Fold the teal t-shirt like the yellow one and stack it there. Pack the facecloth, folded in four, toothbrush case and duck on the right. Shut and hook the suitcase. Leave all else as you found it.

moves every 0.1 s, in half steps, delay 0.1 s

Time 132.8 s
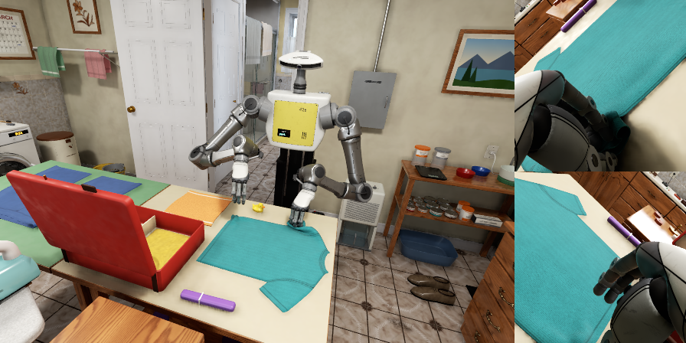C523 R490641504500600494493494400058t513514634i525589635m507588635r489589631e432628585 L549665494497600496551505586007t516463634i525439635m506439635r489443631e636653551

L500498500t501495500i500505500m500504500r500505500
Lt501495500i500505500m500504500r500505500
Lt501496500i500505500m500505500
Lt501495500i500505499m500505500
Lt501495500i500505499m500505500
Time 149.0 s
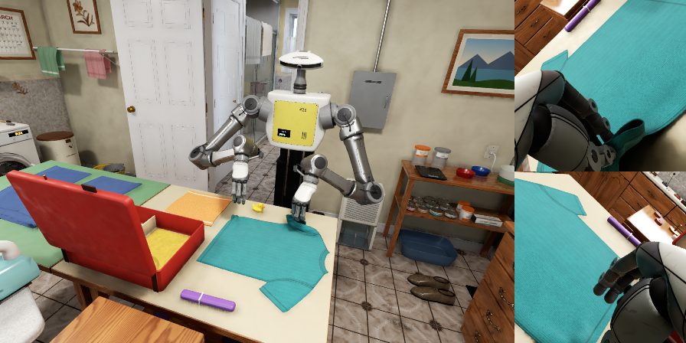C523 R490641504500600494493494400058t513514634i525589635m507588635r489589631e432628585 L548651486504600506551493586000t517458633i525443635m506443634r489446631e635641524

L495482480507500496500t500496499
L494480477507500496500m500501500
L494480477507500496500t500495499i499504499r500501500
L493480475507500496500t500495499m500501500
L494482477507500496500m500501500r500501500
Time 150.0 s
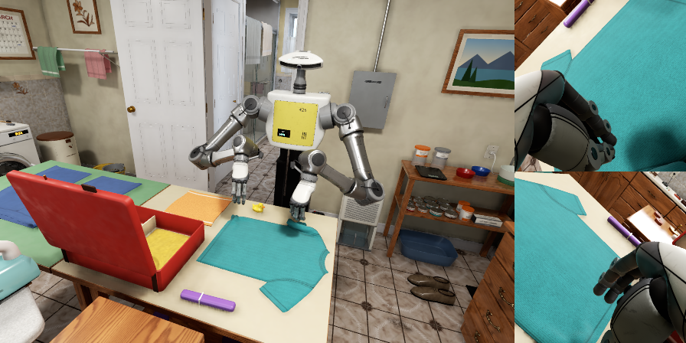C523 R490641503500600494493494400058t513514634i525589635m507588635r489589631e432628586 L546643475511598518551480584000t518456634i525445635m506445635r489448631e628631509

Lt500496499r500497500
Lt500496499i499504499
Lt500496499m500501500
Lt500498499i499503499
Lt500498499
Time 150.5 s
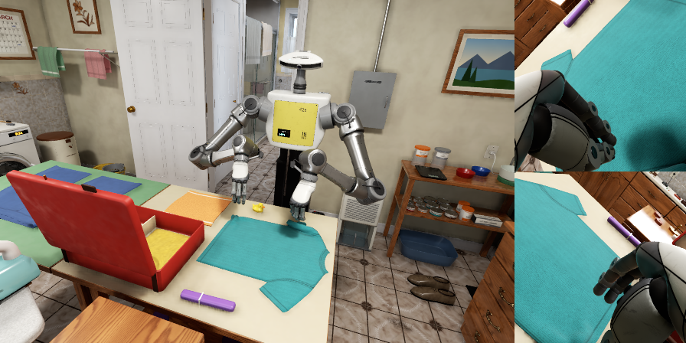C523 R490641504500600494493494400058t513514634i525589635m507588635r489589631e432628586 L546643475511598518550479584000t517456634i524445635m506446635r489445631e629630508

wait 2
L506498511498500501500t500498500i500501500m500499500r500498501
L510498518495500504500t498507501i501492501m500490501r500490501
L515500525493500504500t497519501i502482501m500480501r500482501
L517502526493500504500t496523500i501476500m500478500r500479500
L518504528493500504500t497518499i499484499r500486499
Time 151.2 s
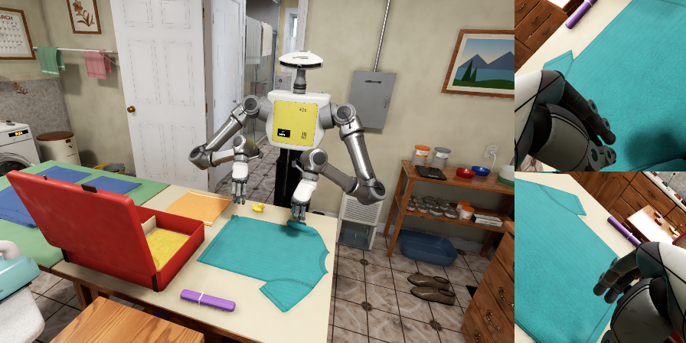C523 R490641504500600494493494400058t513514634i525589635m507588635r489589631e432628586 L548643479508599514551484584018t515468635i526434636m506432636r489432632e632633512

L518504528491500505500i499488499m500489499r500490499
L516506528489500506500m500494500r500493500
L517508530489500506500t500501500r500495500
L517512530489500506500
L516514528489500506500
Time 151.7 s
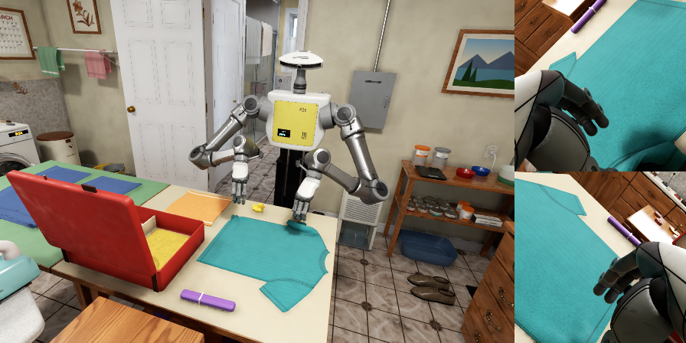C523 R490641504500600494493494400058t513514634i525589635m507588635r489589631e432628586 L552646486503600504551495586047t513481634i525417635m506418635r489417631e640636520

L515516525490500508500
L514516523490500508500
L512518521491500505500
L511522520493500504500
L508528516
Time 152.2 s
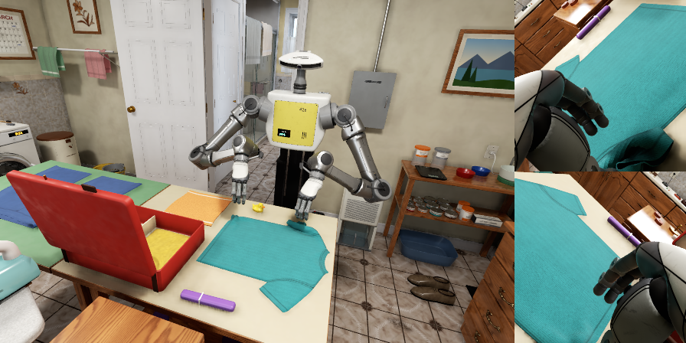C523 R490641504500600494493494400058t513514634i525589635m507588635r489589631e432628586 L555650490498600497551504586047t513481634i525417635m506418635r489417631e647640530

L506532513498500501500
L503532509
L502530506
L501528502
L501528502
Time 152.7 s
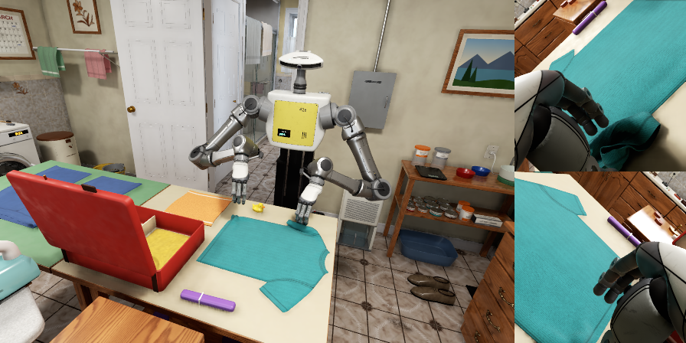C523 R490641504500600494493494400058t513514634i525589635m507588635r489589631e432628585 L556658492498600495551505586047t513481634i525417635m506418635r489417631e650642536

L501526502
L501522502
L501518502e508498504
L501516502
hold
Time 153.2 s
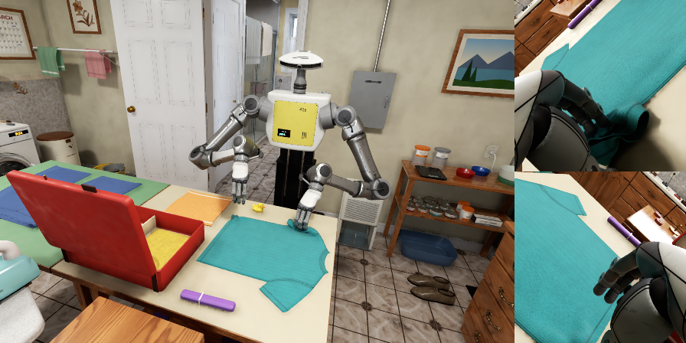C523 R490641504500600494493494400058t513514634i525589635m507588635r489589631e432628586 L556664492498600495551505586047t513481634i525417635m506418635r489417631e651642538

L501502502
hold
hold
L500500500t500499500
L499500498t501495500i500504500m500504500r500504500
L499498498i500505500m500505500r500505500
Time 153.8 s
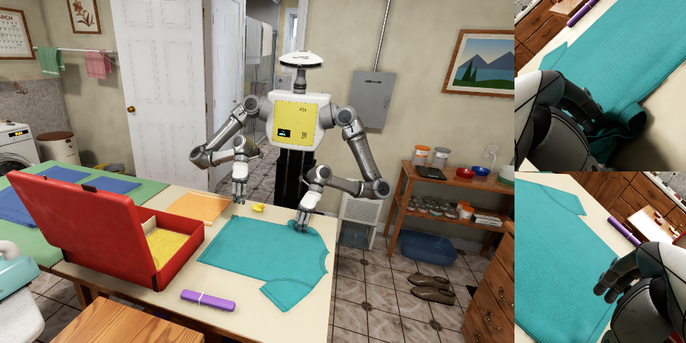C523 R490641504500600494493494400058t513514634i525589635m507588635r489589631e432628586 L556665492498600495551505586043t514479634i525419635m506419635r489419631e651642538

L499498498t501495500m500505500r500505500
L499498498t501496500i500505500m500505500r500505500
L497500499i500505500m500505500r500505500
L497500499t500497500m500505500r500505500
L499498498t500497500i500505500m500505500r500505500
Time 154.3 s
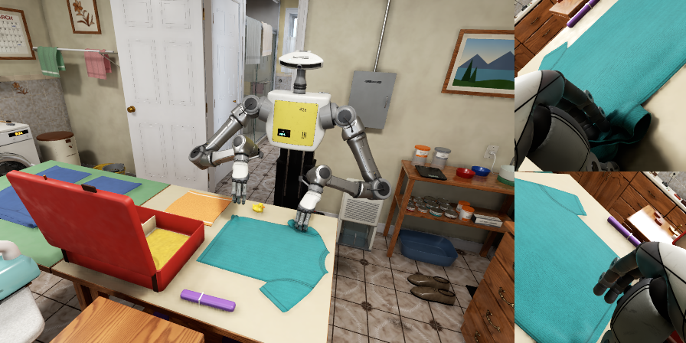C523 R490641504500600494493494400058t513514634i525589635m507588635r489589631e432628586 L555665491498600495551505586031t515474634i525426635m506427635r489426631e651642537

L499498496t501496500i500505500m500505500r500505500
Li500505500m500505500r500505500
L499500498t501496500i500505500m500505500r500505500
L499500498t501496500i500505500m500505500r500505500
L499498498i500505500m500505500r500505500
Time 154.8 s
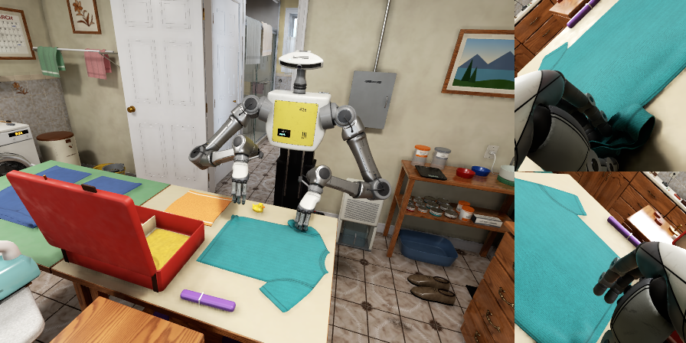C523 R490641504500600494493494400058t513514634i525589635m507588635r489589631e432628586 L555665490497600495551505586017t516468634i525434636m506435635r489434631e650642537

L499498498t501496500i500505500m500505500r500505500
L499500498t501496500i500505500m500505500r500505500
L497500499t501496500i500506500m500505500r500505500
L497500499t501496500i500506500m500505500r500505500
L499500498t501496501i500506500m500505500r500505500
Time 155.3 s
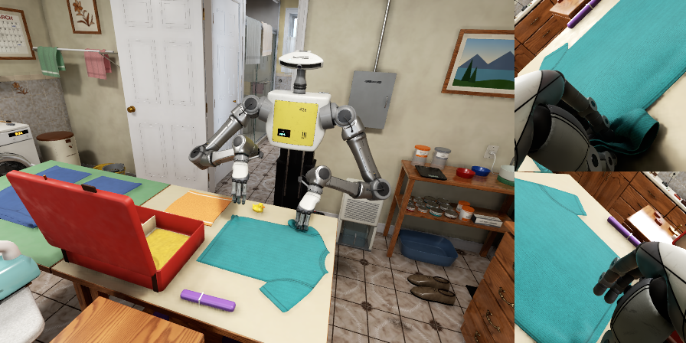C523 R490641504500600494493494400058t513514634i525589635m507588635r489589631e432628586 L554665489497600495551505586006t516463634i525441636m506442636r489441631e650642536

Lt501496501i500506500m500505500r500505500
Lt501495500i499507499m500506500r500505500
L501500502t501493499r500504500
Lt501492499
Lt501489497i499505498m500504498
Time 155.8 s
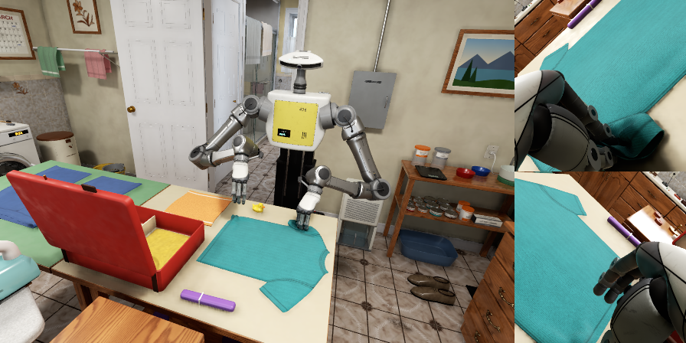C523 R490641504500600494493494400058t513514634i525589635m507588635r489589631e432628586 L554665489497600495551505586000t516462636i525447635m507446637r489448632e650642536

Lt503475491i497512495m499508496
Lt505463483i495519491m499512493
Lt505459480i494520490m499513492
L501500502t505460480
Lt505460481m498513493
Lt505461481
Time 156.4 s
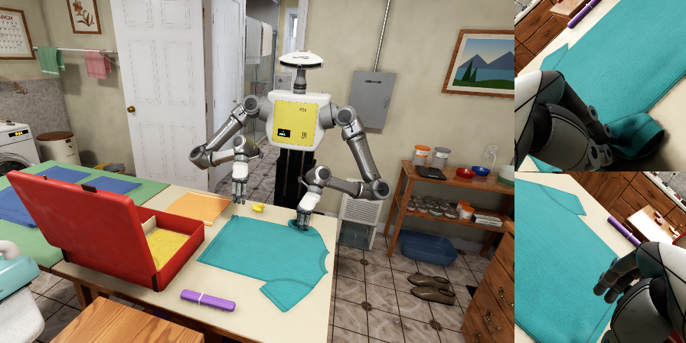C523 R490641504500600494493494400058t513514634i525589635m507588635r489589631e432628586 L554665489498600495551505586000t517460635i525447635m503449635r489449631e650642536

L500492500t505461481
L499476496502500499500t505461481
L496462489504500499500t505461481
L494454483505500496500t505461481
L491454474505498496500t505461481
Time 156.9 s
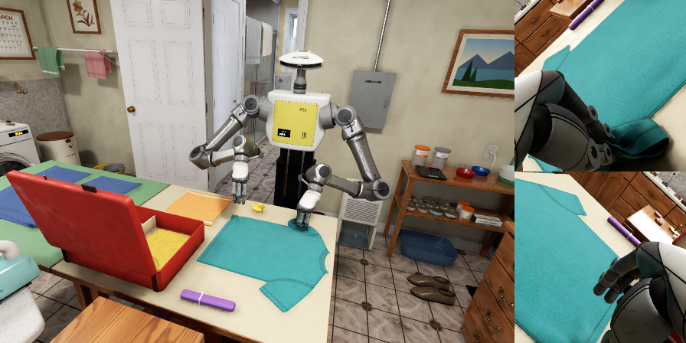C523 R490641503500600494493494400058t513514634i525589635m507588635r489589631e432628586 L554659487499600498551502586000t517460635i525447635m508448636r489449631e647641531

L484450461507496496500t505461481
L478450448509496495500t505461481
L472448436509496495500t505459480
L468456424509494495500t506457480
L468466418509492495500t506457480e447462431
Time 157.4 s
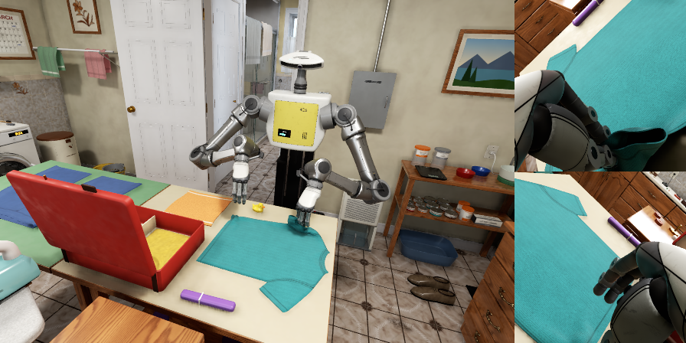C523 R490641504500600494493494400058t513514634i525589635m507588635r489589631e432628585 L550652475504600508548491587000t516464636i524452634m507452634r489449631e637636517

L468478418509490495500t506456479e450464439
L470486419509490497500t506457480
L471488421508492497500t506457480
L472492425506492498500t506457480
L475498433505492496500t506457480
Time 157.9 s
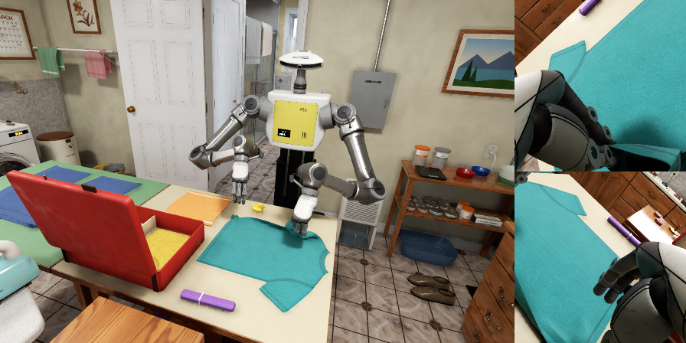C523 R490641504500600494493494400058t513514634i525589635m507588635r489589631e432628586 L544653458508598519541480589000t516463636i524451634m507453634r489448631e626629506

L477504440505494496500t506457480
L479508446504494499500t506458480
L483510451502494499500t506458480
L488506464500496500500t506458480
L492496477t506457480
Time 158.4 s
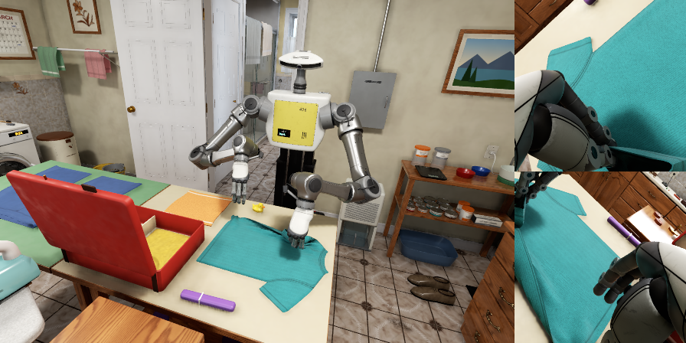C523 R490641504500600494493494400058t513514634i525589635m507588635r489589631e432628586 L540658447510596525536473589000t516463636i524451634m507453634r489448631e618626502

Lt506457480
Lt506457480
Lt506458480
Lt506458480
Lt506457480
Lt506457480
L499486496t506457480
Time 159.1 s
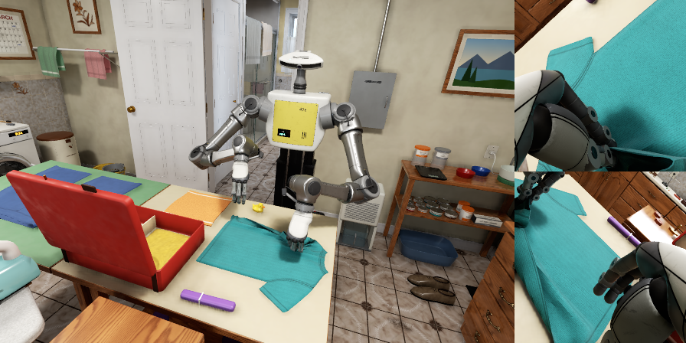C523 R490641504500600494493494400058t513514634i525589635m507588635r489589631e432628586 L540658447510596524536474589000t516463636i524451634m507453634r489448631e618626502

L501484504496500501500t506457480
L506480511494502502500t506458480
L508480518493502504500t506458480
L508478525493502504500t506458480m498507496
L510478528492504503500t506459480
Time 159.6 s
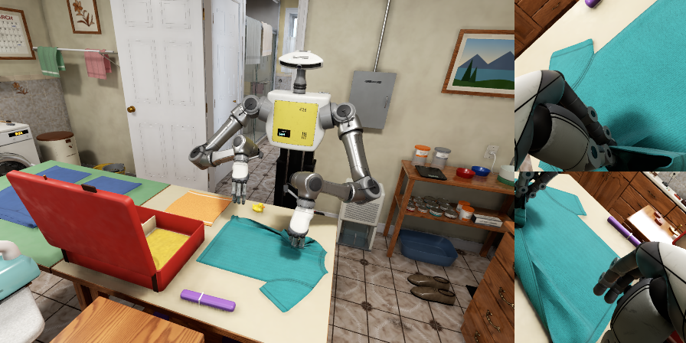C523 R490641503500600494493494400058t513514634i525589635m507588635r489589631e432628586 L541656451508598521538478590000t517461636i524451634m507452634r489448631e621627504

L513478532492504503500t505459480
L514478533492502503500t505460481
L514476533491502505500t505461481
L514478533491502505500t505462481
L515480531492500503500t505462481
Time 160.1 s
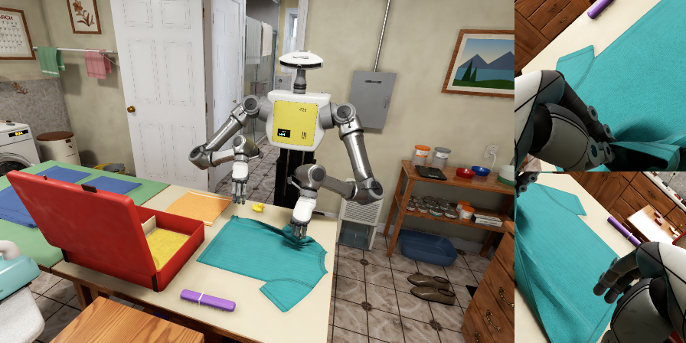C523 R490641504500600494493494400058t513514634i525589635m507588635r489589631e432628586 L545651459505599512540487591000t517458635i524449635m506452634r489448631e628630508

L512480528492500503500t505463481
L510482524494500502500t505463481
L510484522494500502500t505463481m499508495
L505484515t505463481
L503488508t505463481i494520490
